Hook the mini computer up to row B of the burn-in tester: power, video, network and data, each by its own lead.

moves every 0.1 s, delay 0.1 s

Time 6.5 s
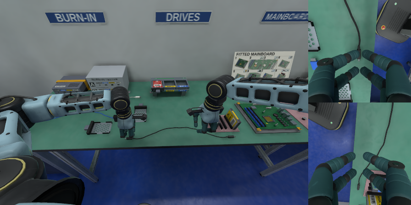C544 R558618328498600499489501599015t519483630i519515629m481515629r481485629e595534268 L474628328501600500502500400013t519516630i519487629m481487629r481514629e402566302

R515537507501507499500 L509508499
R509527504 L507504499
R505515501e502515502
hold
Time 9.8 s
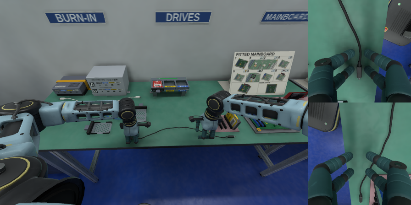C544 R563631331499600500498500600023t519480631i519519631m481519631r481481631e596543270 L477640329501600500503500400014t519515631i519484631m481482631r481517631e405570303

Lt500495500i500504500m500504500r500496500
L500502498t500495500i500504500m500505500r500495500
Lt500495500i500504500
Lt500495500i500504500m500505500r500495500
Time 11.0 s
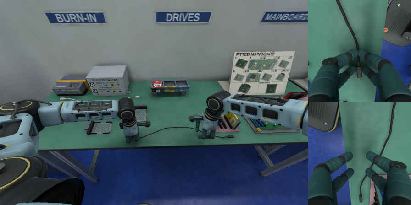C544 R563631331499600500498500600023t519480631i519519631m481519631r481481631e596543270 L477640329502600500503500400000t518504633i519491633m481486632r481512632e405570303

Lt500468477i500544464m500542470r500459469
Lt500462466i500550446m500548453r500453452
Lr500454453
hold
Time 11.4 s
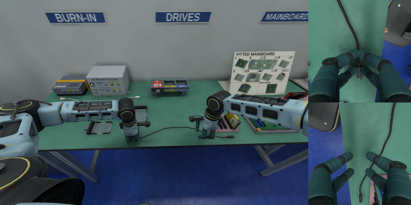C544 R563631330499600500498500600023t519480631i519519631m481519631r481481631e596543269 L477640329502600500503500400000t518502631i519493632m481488631r481508630e405570303

Lt500464468
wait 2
L499494497
L495486497
L485478498
L472475499
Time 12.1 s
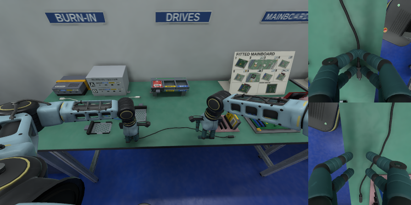C544 R563631330499600500498500600023t519480631i519519631m481519631r481481631e596543269 L476639328502600500503500400000t519502631i519493632m481489631r481508630e404569302

L456480498
L443487498
L435493498
L435497498
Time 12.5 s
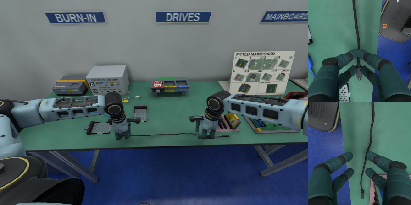C544 R563631330499600500498500600023t519480631i519519631m481519631r481481631e596543269 L464632328502600500503500400000t519502631i519493632m481489631r481508630e395562294

L442498498
L451499498
L464499499
L474499499
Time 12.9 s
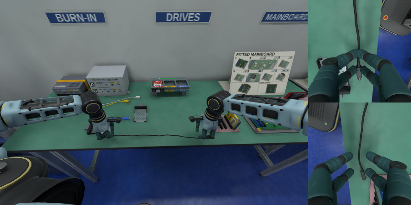C544 R563631330499600500498500600023t519480631i519519631m481519631r481481631e596543270 L444631328502600500502500400000t519502631i519493632m481489631r481508630e387553280

L485499499500500501500
hold
hold
hold
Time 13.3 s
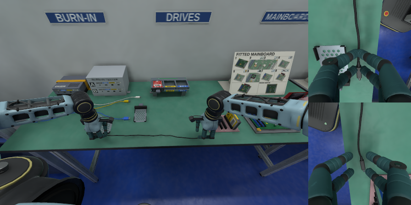C544 R563631331499600500498500600023t519480631i519519631m481519631r481481631e596543269 L437631327502600500502500400000t519501631i519493632m481489631r481508630e385550276

hold
hold
R501505499501495501500
R502510500501490501500
R502515501501487501500
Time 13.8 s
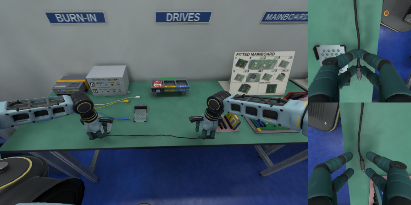C544 R564632331499600500495500600023t519480631i519519631m481519631r481481631e596543269 L437631327502600500503500400000t519501631i519493632m481489631r481508630e385551276

R502516501500487500500
R501516500500490500500
R501515499t500504500i500495500m500495500r500505500
R501513499
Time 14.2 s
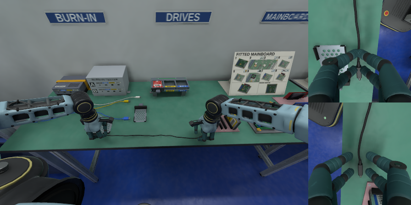C544 R564637331498600500481500598023t519480631i519519631m481519631r481481631e596547270 L437631327502600500503500400000t519501631i519493632m481489631r481508630e385551276

R501510499i500495500m500495500r500505500
Rt500504500i500495500m500495500r500505500
Ri500495500m500495500r500505500
Rt500504500i500495500m500495500r500505500
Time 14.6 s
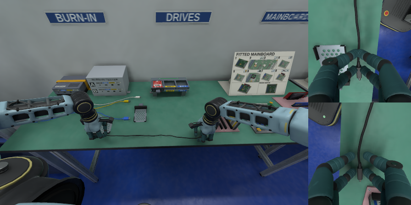C544 R564640331499600500480500598011t519486631i519513631m481514631r481486631e596550271 L437631327502600500503500400000t519501631i519493632m481489631r481508630e385551276

Rt500504500i500495500m500495500r500505500
Rt500504501i500495500m500500499r500500499
Rt500504500i500495500m500500499r500500499
Rt500505500i500495500
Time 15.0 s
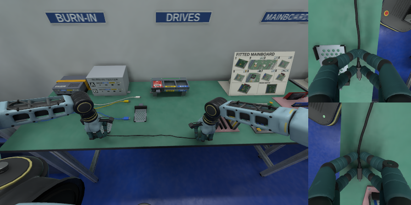C544 R564640332499600500480500598001t519490631i519507631m481512631r481487631e596550271 L437631328502600500503500400000t519501631i519493632m481489631r481508630e386551276

Rt500505500i500495500
Rt500505500i500494500r500499501
Rt500507499
Rt500508499
